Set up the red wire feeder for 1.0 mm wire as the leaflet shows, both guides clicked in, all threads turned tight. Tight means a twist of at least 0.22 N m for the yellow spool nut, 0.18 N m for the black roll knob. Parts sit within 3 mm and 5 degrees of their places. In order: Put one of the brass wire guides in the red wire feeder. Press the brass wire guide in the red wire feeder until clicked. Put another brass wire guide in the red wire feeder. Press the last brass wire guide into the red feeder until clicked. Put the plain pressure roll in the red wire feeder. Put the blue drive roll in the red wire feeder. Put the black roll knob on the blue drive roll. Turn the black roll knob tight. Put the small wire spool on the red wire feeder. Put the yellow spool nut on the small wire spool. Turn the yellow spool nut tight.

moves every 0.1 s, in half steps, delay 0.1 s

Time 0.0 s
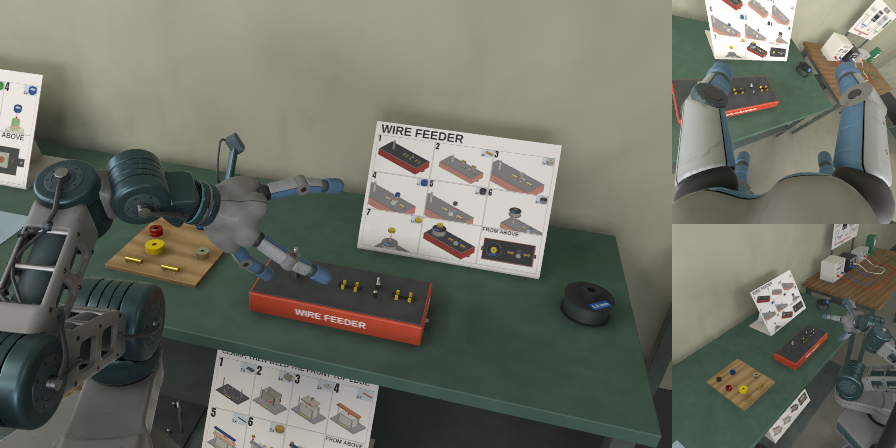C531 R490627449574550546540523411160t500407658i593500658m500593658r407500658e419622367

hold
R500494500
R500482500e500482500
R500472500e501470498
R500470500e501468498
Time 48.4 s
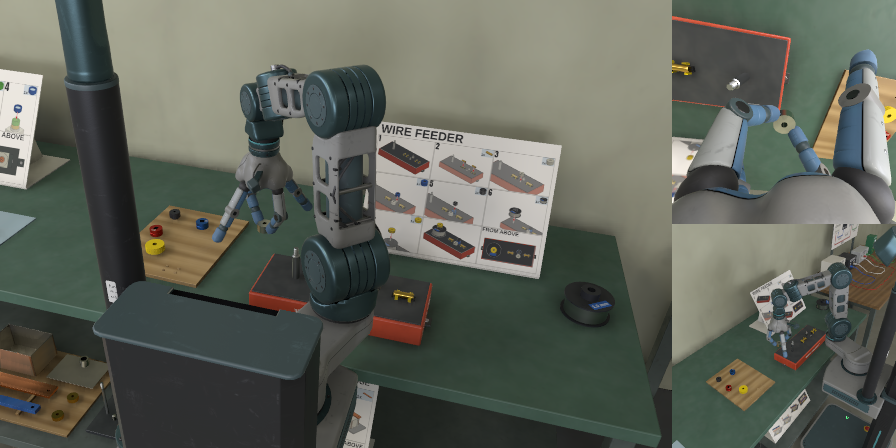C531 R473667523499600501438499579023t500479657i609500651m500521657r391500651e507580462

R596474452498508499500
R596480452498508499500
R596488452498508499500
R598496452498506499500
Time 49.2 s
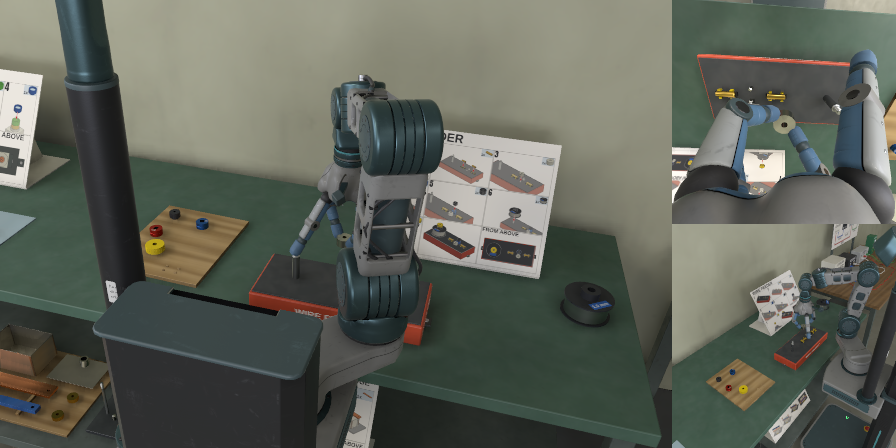C531 R516664502500600500447500585023t500479657i609500651m500521657r391500651e523581431

R558558471499506497500
R538550480t500507497m500486493
R519534490501504498500
R508516497
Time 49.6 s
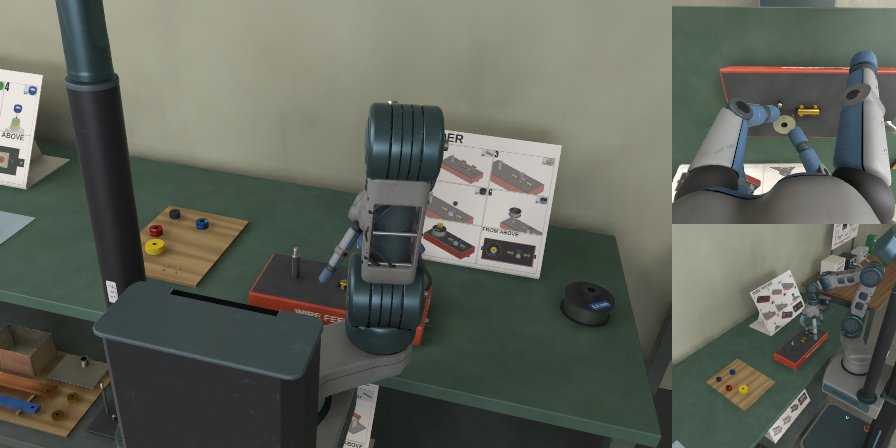C531 R526675496500600500450500587023t500479657i609500651m500521657r391500651e523580431

R503504499
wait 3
R500500500
hold
hold
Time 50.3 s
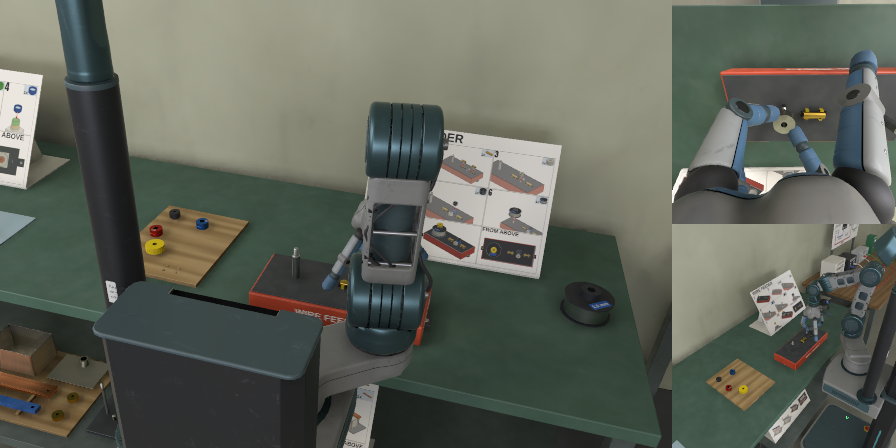C531 R527677496500600500451500587023t500479657i609500651m500521657r391500651e523580431

R500518500
R502536501e511496521
R502538501e512496524
R501530498e508498518
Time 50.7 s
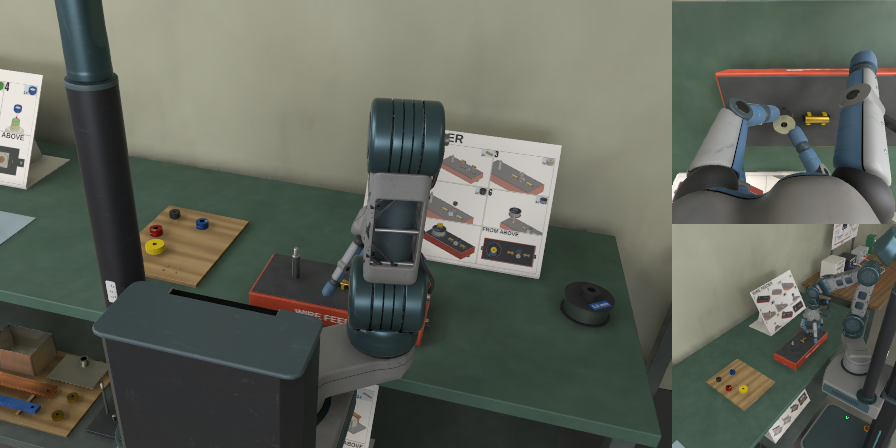C531 R528683496500600500451500587023t500479657i609500651m500521657r391500651e525580434

R498524499e505500515
R499520502e504502512
R500518500e505502510
R500516500
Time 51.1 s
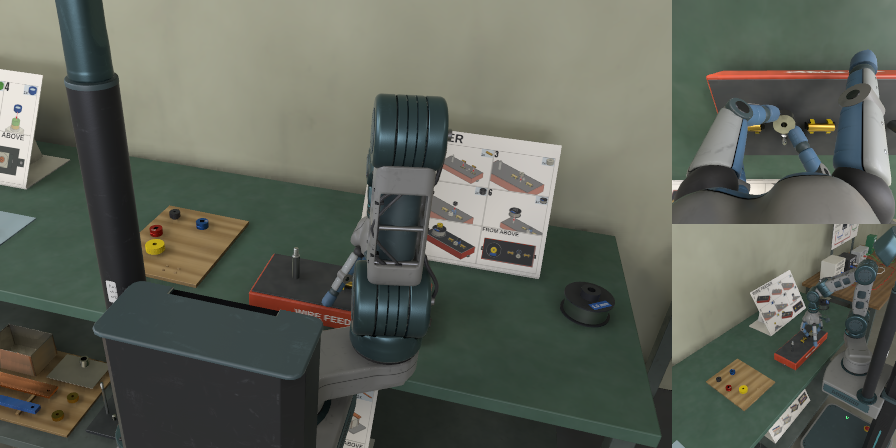C531 R527687496500600500451500587023t500479657i609500651m500521657r391500651e526580437

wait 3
R500502500t500506498m500490496
Rt500502499m500496498
Rt500499500m500501500
Rt500497500m500503500
Rt500495500m500505500
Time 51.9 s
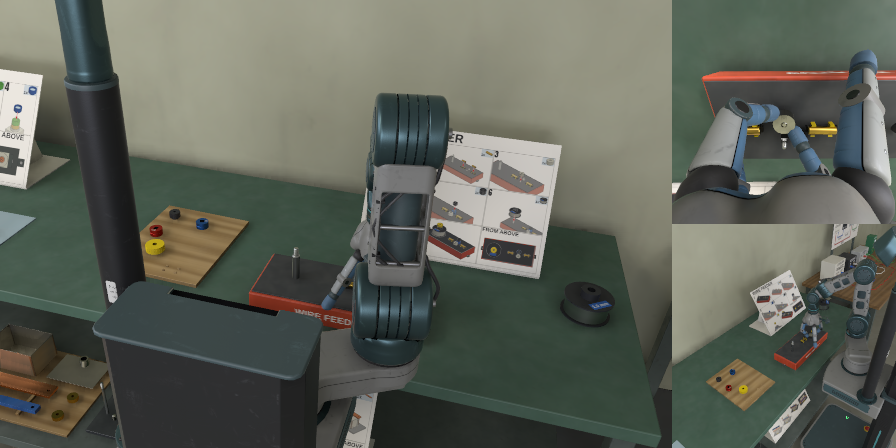C531 R527688496500600500451500587026t500477657i609500651m500522657r391500651e526580438

Rt500493500i507500495m500507500r493500495
Rt500495500i511500492r489500492
Ri508500494r492500494
Ri506500495r494500495
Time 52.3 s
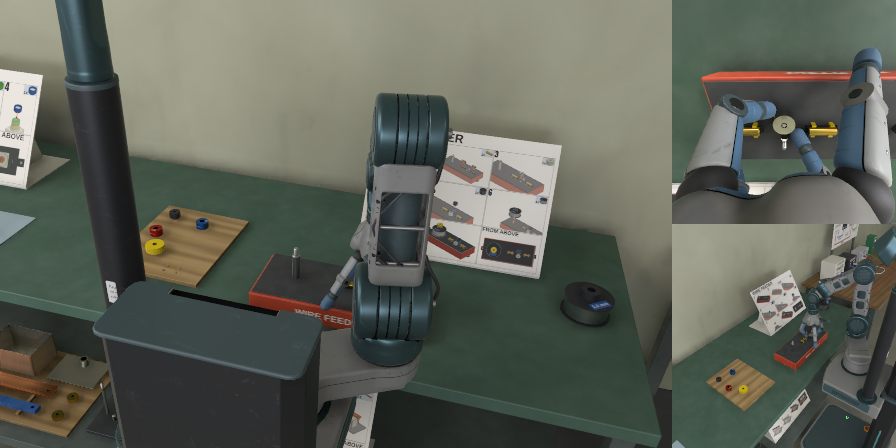C531 R527689496500600500451500587039t500471657i615500646m500529657r385500646e526580438

Ri506500495r494500495
hold
Ri505500495r495500495
hold
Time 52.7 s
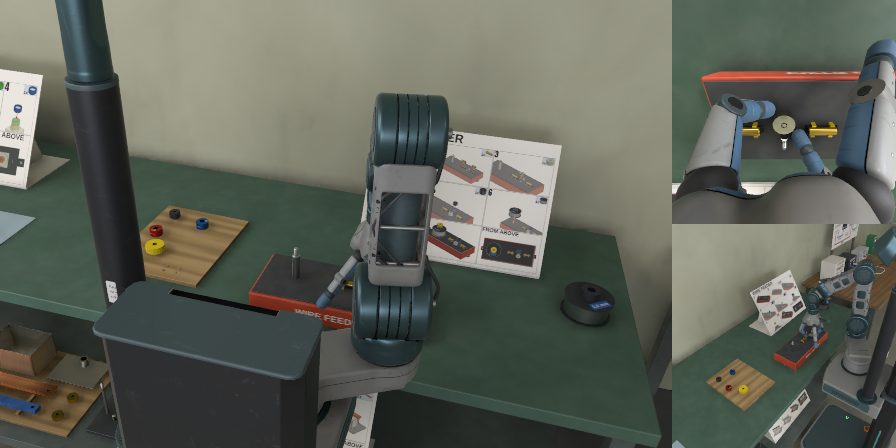C531 R527689496500600500451500587040t500471657i621500641m500529657r379500641e526580438

R500496500
R500476500
R497456501500498500500t500498500m500502500
R482450514500492500500
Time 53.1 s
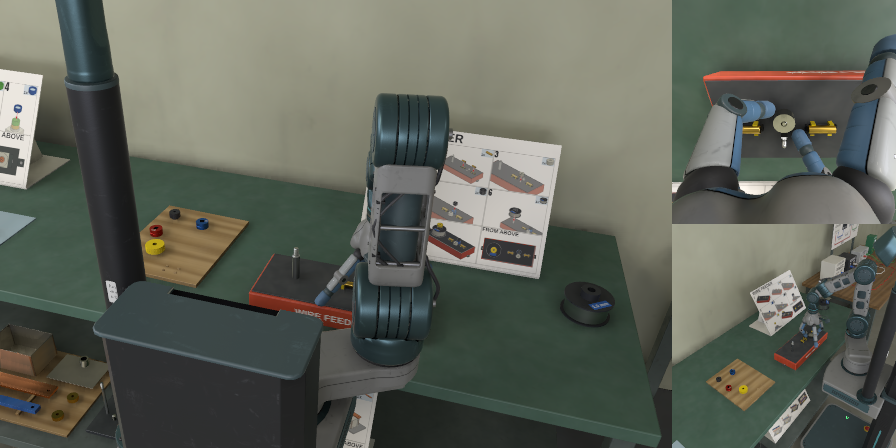C531 R527687496500600500451500587040t500471657i624500638m500529657r376500638e526580437

R460456532500486500500
R437472551498480499500
R423488560497474501500
R414498565499472502500
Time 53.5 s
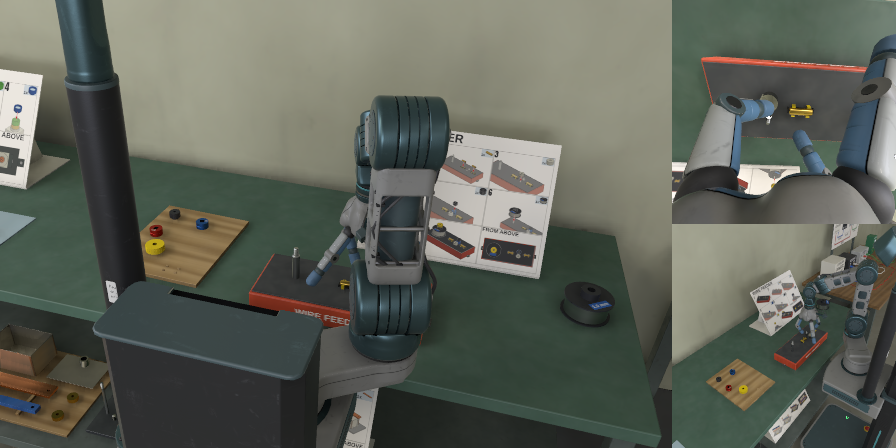C531 R518677504500600500441500581044t500469657i624500638m500531657r376500638e524580442

R412502567500472500500
R412502567500472500500
R413504569502470501500
R416506568502470501500
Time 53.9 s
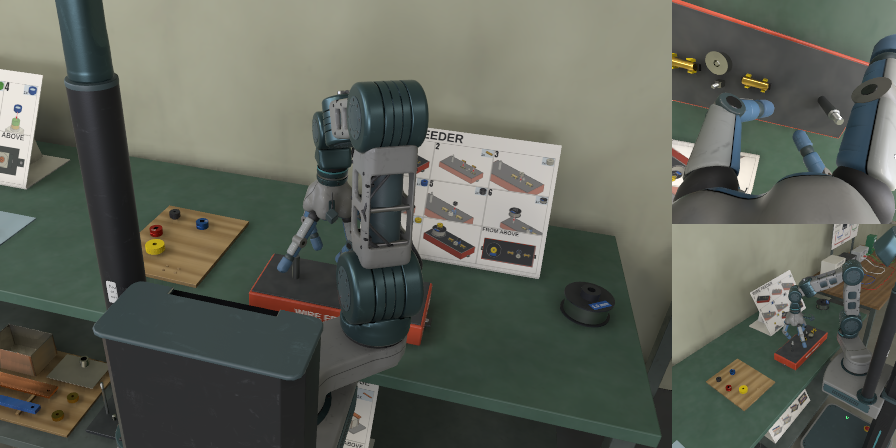C531 R499678518500600499425501567044t500469657i624500638m500531657r376500638e516581458

R414508565502472501500
R414508567502472501500
R414508567502472501500
R414510567502472501500
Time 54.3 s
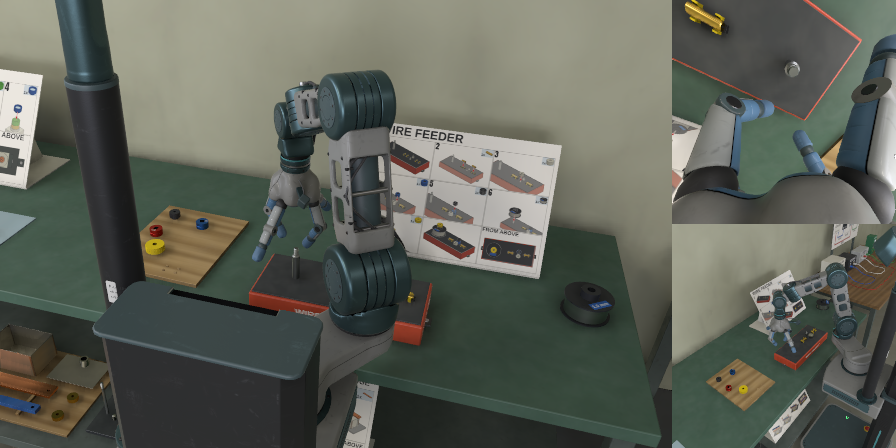C531 R483679530500600499414500552044t500469657i624500638m500531657r376500638e509583470

R414510565502472501500
R414512565502472501500
R416512568502472501500e442538566
R414512567502472501500
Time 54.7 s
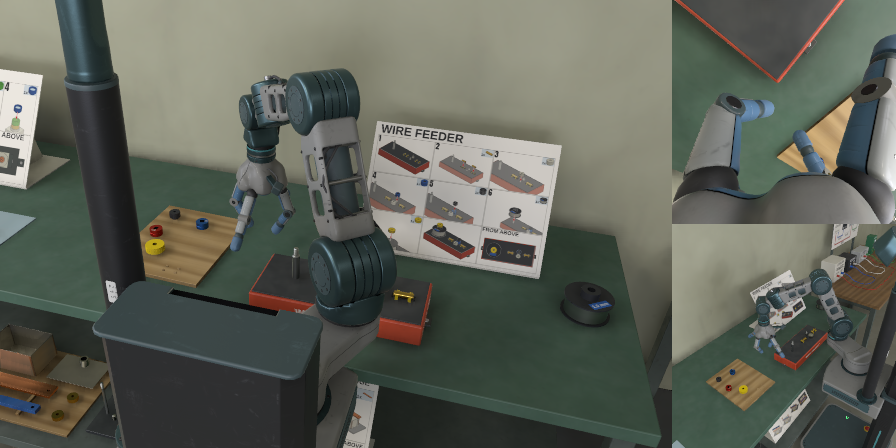C531 R463681546500600499405500530044t500469657i624500638m500531657r376500638e493591489

R414514565502472501500
R414514565502472501500
R416516566502472501500
R419516565502472501500
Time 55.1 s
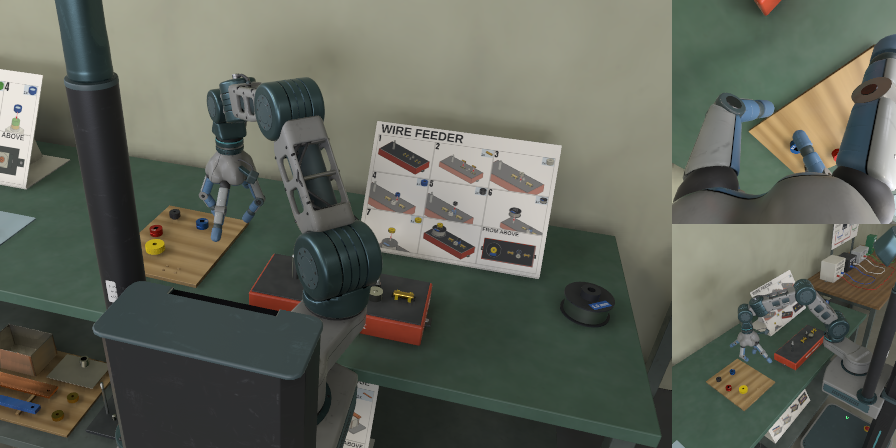C531 R445684560500600499400500510044t500469657i624500638m500531657r376500638e478601503

R423516560502474501500
R436514548502478501500
R457512535502484501500
R478506519
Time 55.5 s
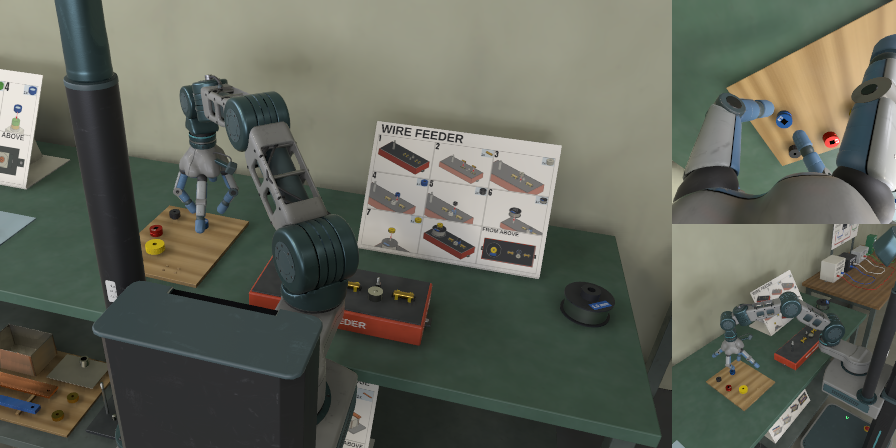C531 R430688572500600499400500492044t500469657i624500638m500531657r376500638e466611512

R493502508
hold
R500498500502500501500
R500500500
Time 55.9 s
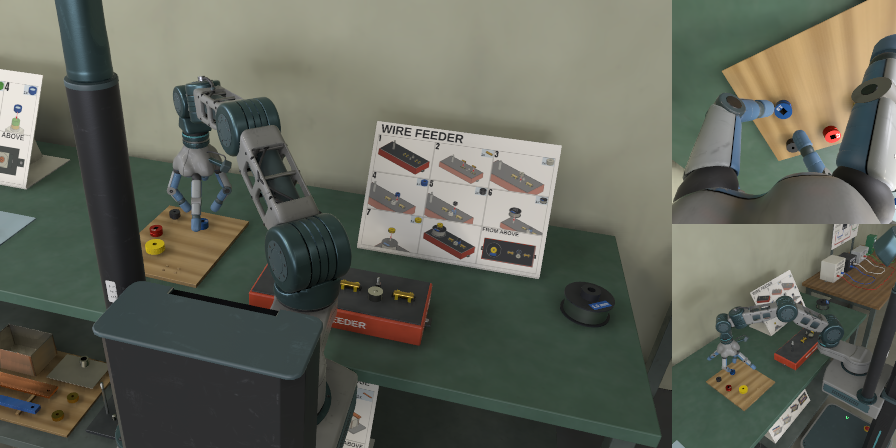C531 R428688573500600499400500490044t500469657i624500638m500531657r376500638e465611513

R500500500
R500502500
R499516502500502500500
R497532501
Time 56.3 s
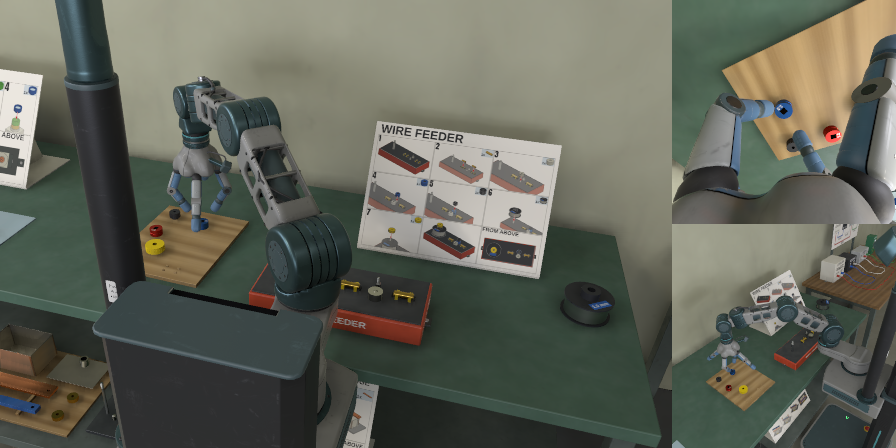C531 R428689573500600500400500491044t500469657i624500638m500531657r376500638e465612513

R497542501500502500500
R497540501
R500530500
R500520500
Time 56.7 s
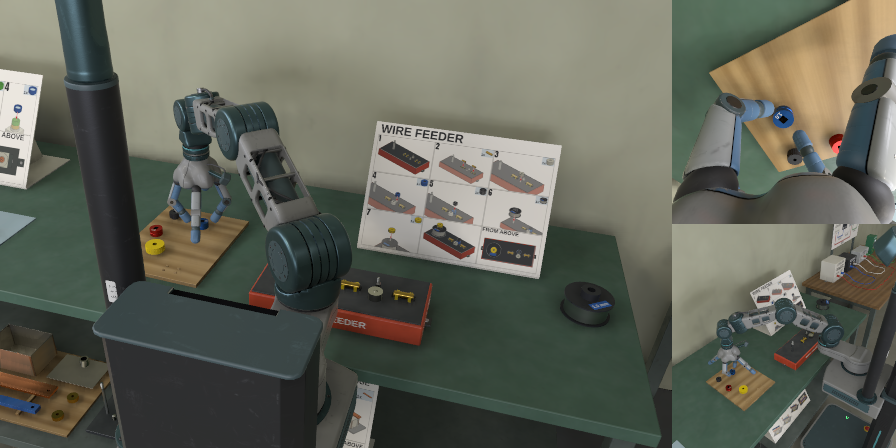C531 R428697574500600500400500492044t500469657i624500638m500531657r376500638e464614514

R500510500
hold
hold
Rt500505500m500495500
Rt500511500m500489500
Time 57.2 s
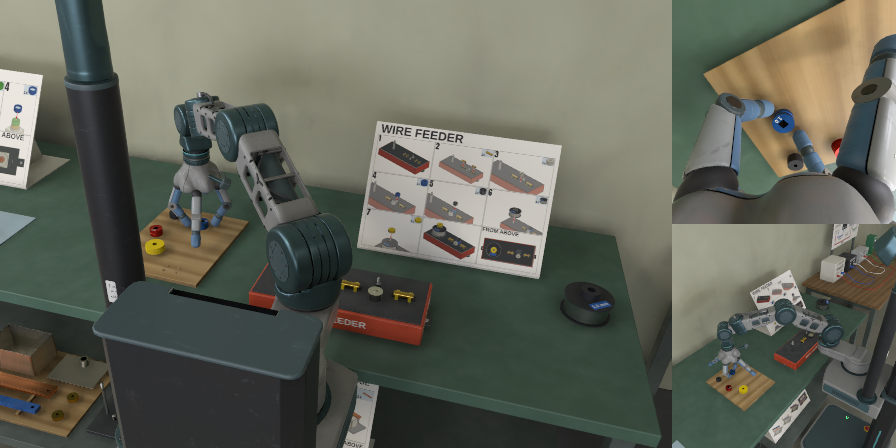C531 R427699574500600500400500492044t500469657i624500638m500531657r376500638e464615514

Rt500511500
Rt500502499m500497499
Rt500504498i498500502m500492497r502500502
Rt500507496i494500505m500487494r506500505
Rt500508497i493500506r507500506
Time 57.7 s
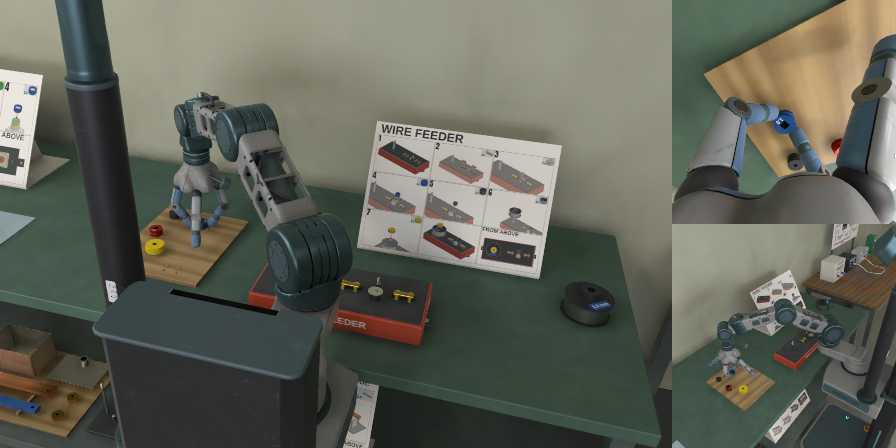C531 R427699574500600500400500492027t500477657i623500639m500523657r377500639e464615514

Rt500508497i493500506r507500506
Ri493500505r507500505
Ri493500505r507500505
Ri493500505r507500505
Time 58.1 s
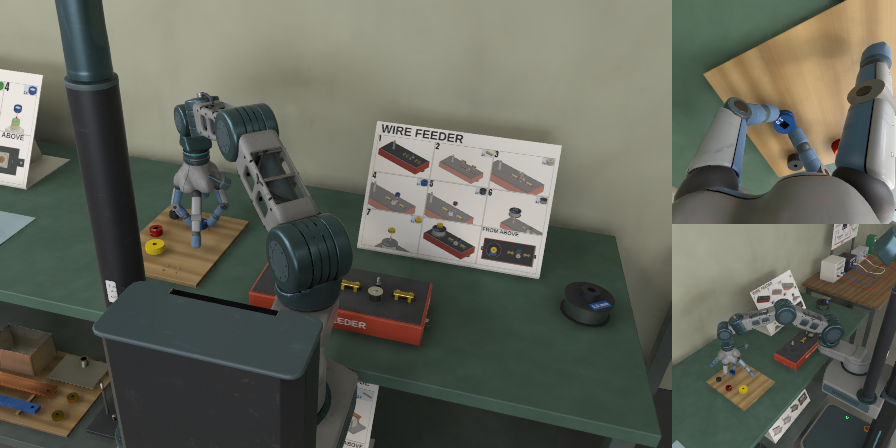C531 R427699574500600500400500492025t500478657i615500646m500522656r385500646e464615514

R500496500i493500505r507500505
R502474501i493500505r507500505
R505450498500502500500
R521432485500504500500
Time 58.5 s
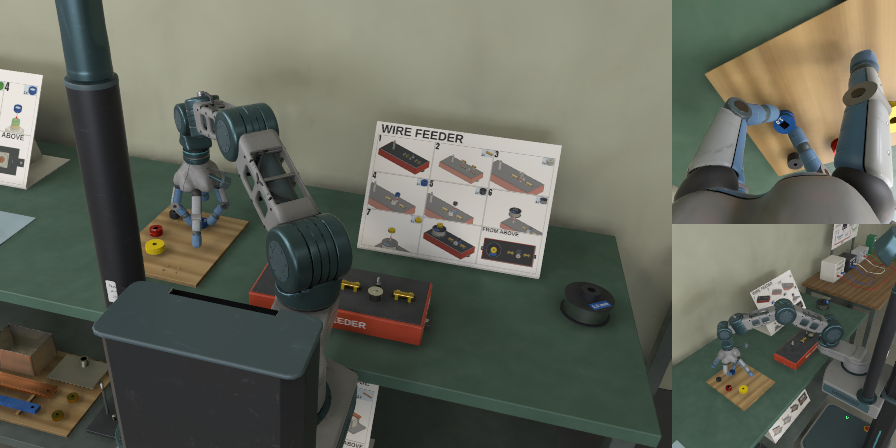C531 R428695574500600500400500492025t500478657i607500652m500522657r393500652e465613513

R541424471500506500500i501500499r499500499e543454467
R562426457500508500500
R575436450500508500500
R582446444498508499500i498500501r502500501
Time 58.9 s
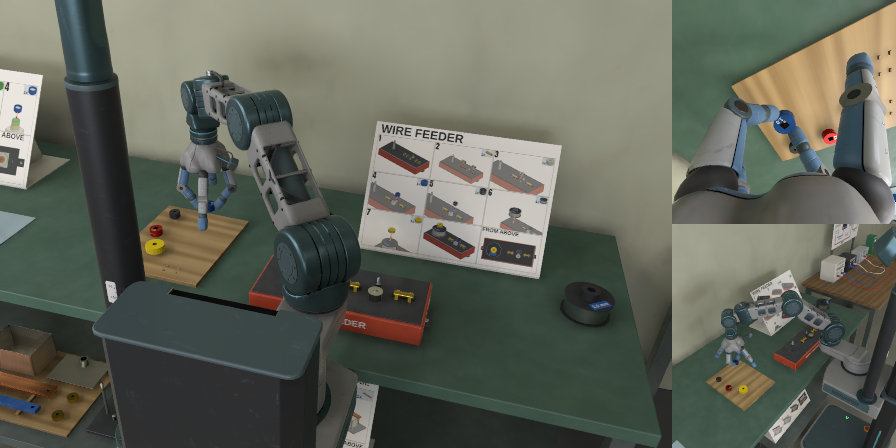C531 R437681567500600501400500496025t500478657i606500652m500522657r394500652e476601504

R585454443498508499500
R588462440498508499500i496500502r504500502
R589468438498508499500
R591472437498510499500i497500501r503500501
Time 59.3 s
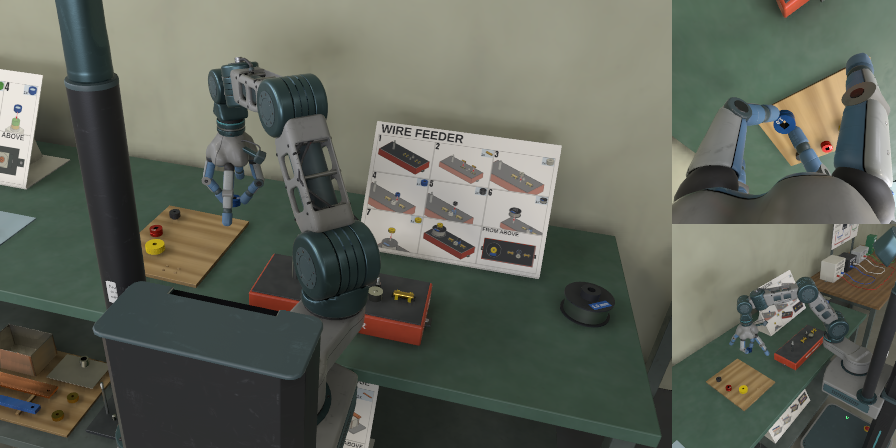C531 R455672555500600501400500502025t500478657i604500653m500522657r396500653e491591490

R591476437498510499500i497500502r503500502
R593480437498508499500i496500502r504500502
R593482437498508499500
R593486437498508499500
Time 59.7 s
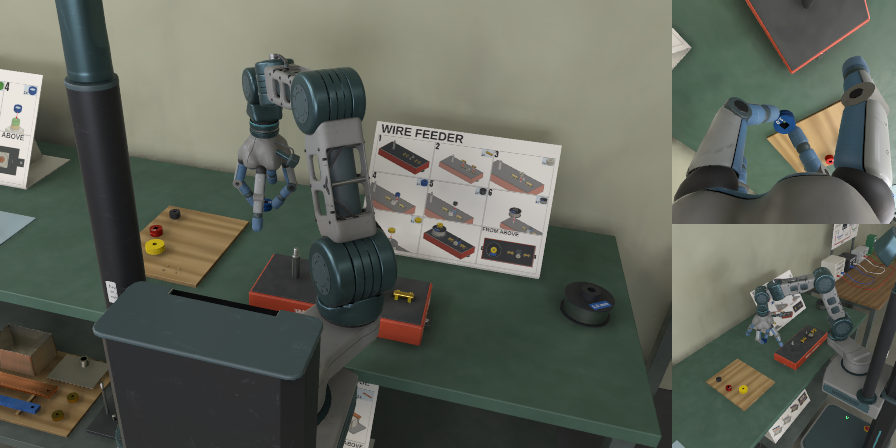C531 R474667542500600501400500509025t500478657i600500655m500522657r400500655e505584475

R591490437498508499500
R592494435497508501500
R592498435497508501500
R593502437498510499500
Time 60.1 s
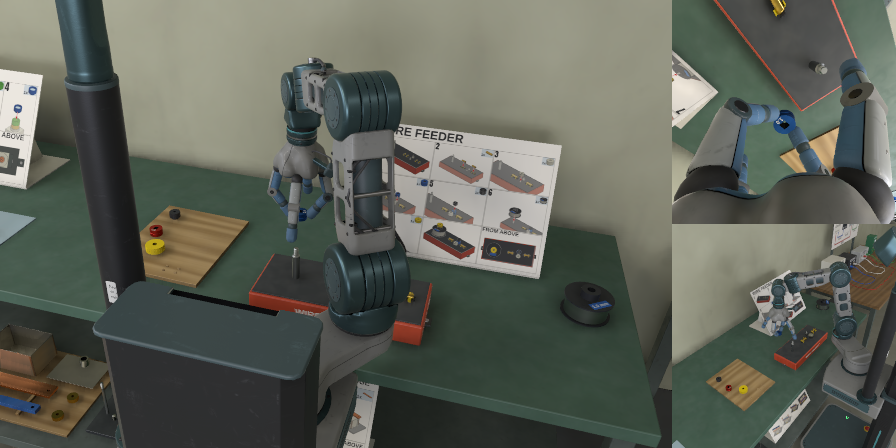C531 R493665528499600501401499514025t500478657i598500656m500522657r402500656e516581459

R590504439498508499500
R591510437498508499500
R591516437498508499500
R585526441498508499500
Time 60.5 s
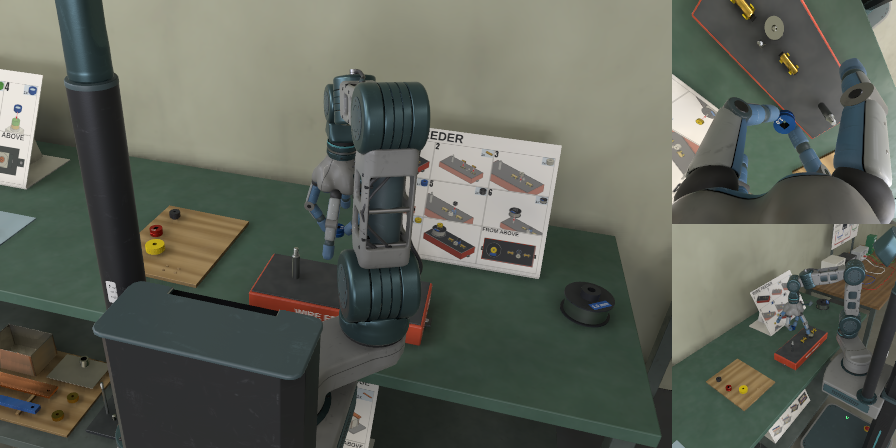C531 R513667515499600500402499521025t500478657i598500656m500522657r402500656e522580445

R579532447498508499500
R561532459499508497500
R541526471
R521516485
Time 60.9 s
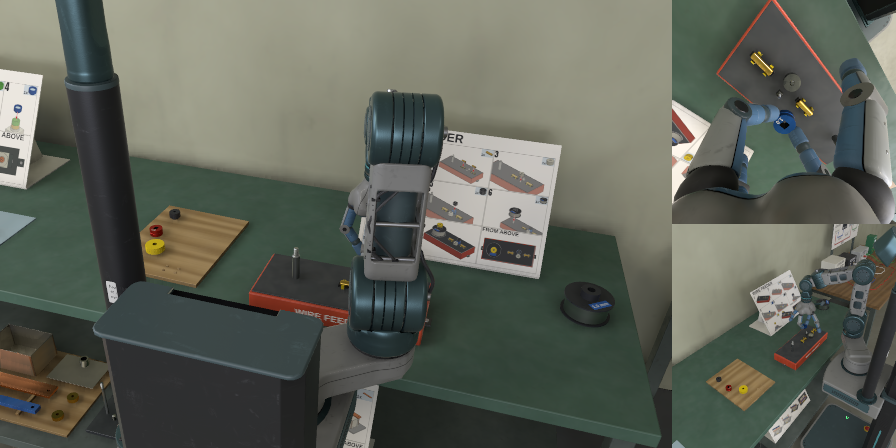C531 R527673505500600500403500526025t500478657i598500656m500522657r402500656e525580438

R508506495500502500500
hold
hold
R500500500
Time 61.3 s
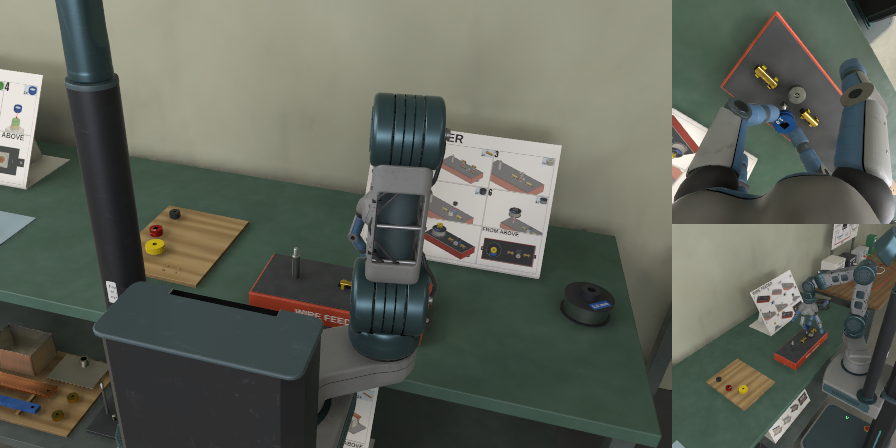C531 R529675503500600500404500527025t500478657i598500656m500522657r402500656e525580438

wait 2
R500522500
R500542500
R500546500
R500540500
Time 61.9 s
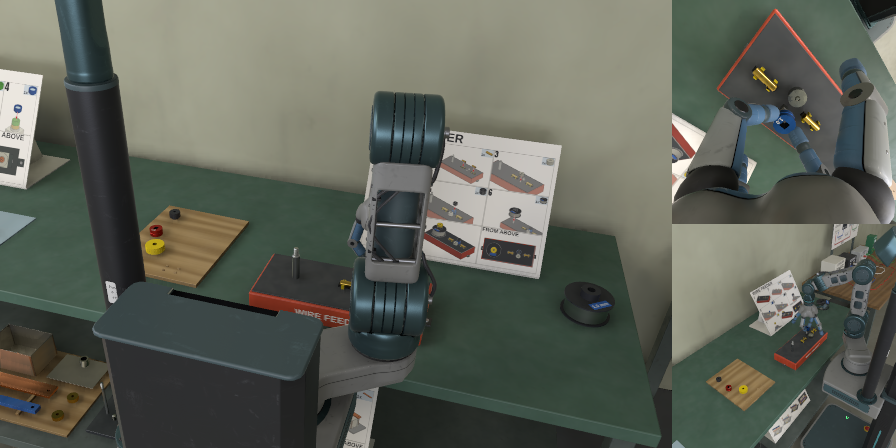C531 R529680503500600500404500527025t500478657i598500656m500522657r402500656e525580441

R500532500
R500524500
R500518500
R500518500
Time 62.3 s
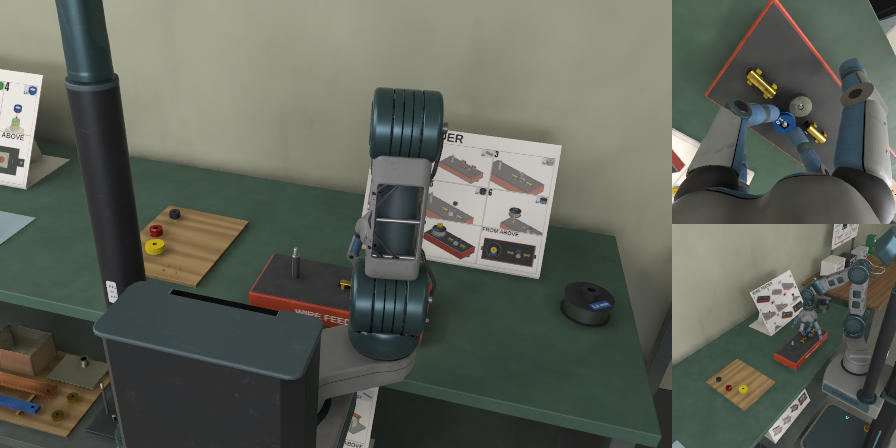C531 R529687504500600500404500527025t500478657i598500656m500522657r402500656e525580445

R500512500
hold
hold
Rt500505498i499500500m500491496r501500500
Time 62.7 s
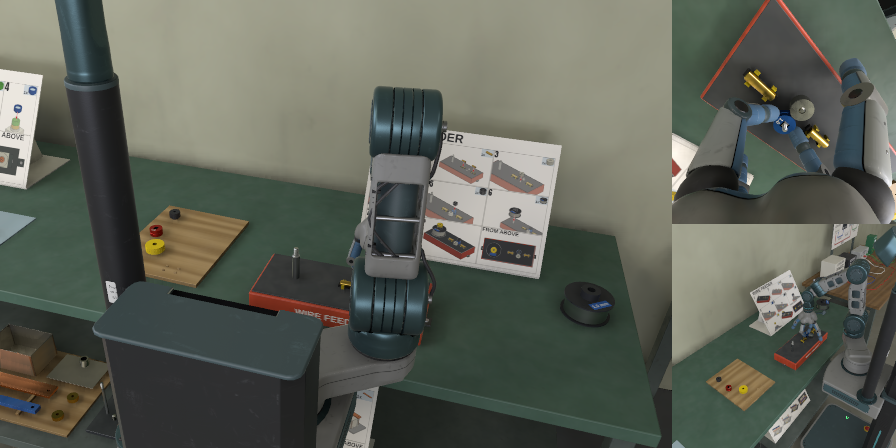C531 R529689504500600500404500527026t500477657i598500656m500523657r402500656e525581446

Rt500502499m500497499
Rt500499500i501500500m500501500r499500500
Rt500497500i501500500m500503500r499500500
Rt500497500m500503500
hold
Rt500498500m500502500
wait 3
R500478500e507500483
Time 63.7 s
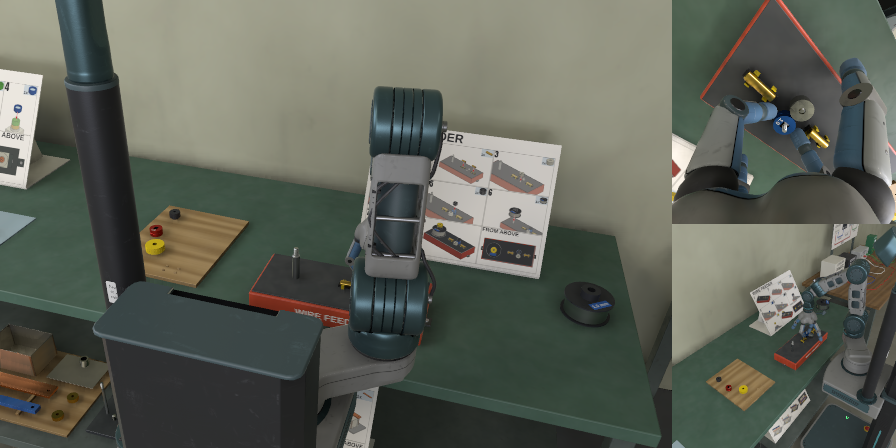C531 R529689503500600500404500527033t500474656i599500656m500526657r401500656e525581446

R498452499
R493430502500490500500t500499500i511500493m500501500r489500493
R482420512500480500500t500499501i518500489m500502501r482500489
R461428528500474500500t500498501i518500488r482500488
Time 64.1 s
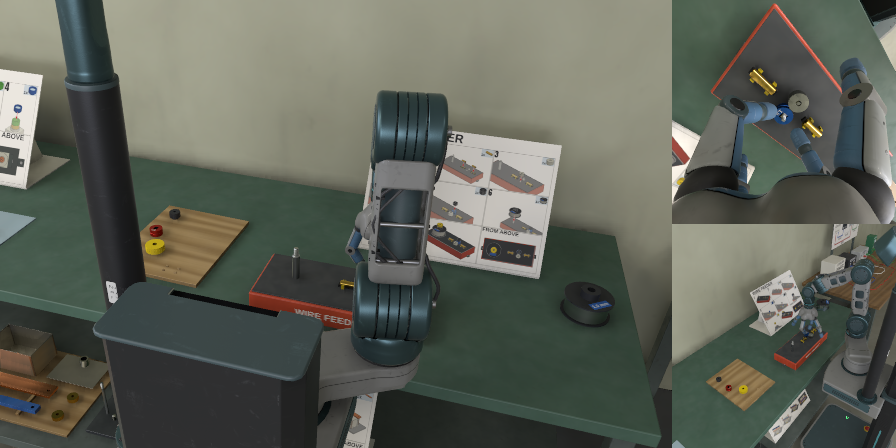C531 R528678504500600500402500522034t500473657i603500653m500527657r397500653e526580439

R444446538500472500500i514500490r486500490
R438470543498474499500i510500492r490500492
R445488537498480499500i507500494r493500494
R466496521
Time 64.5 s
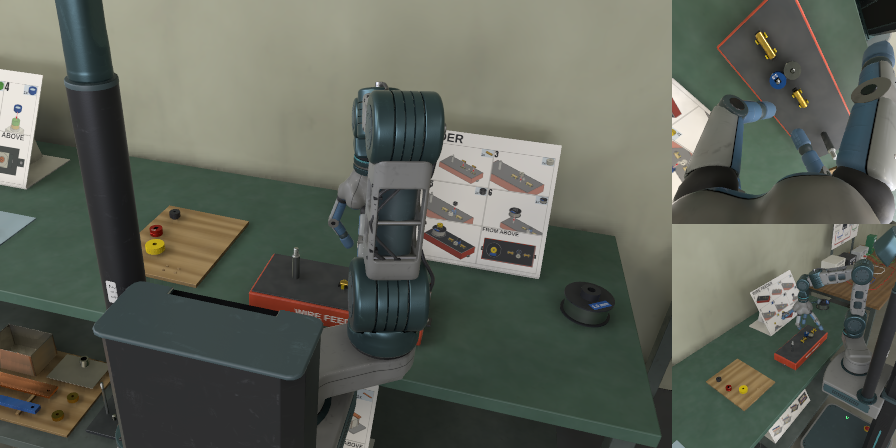C531 R517668511501600500400501504037t500472657i621500641m500528657r379500641e523580444

Ri502500498r498500498
hold
hold
Rt500499500m500501500
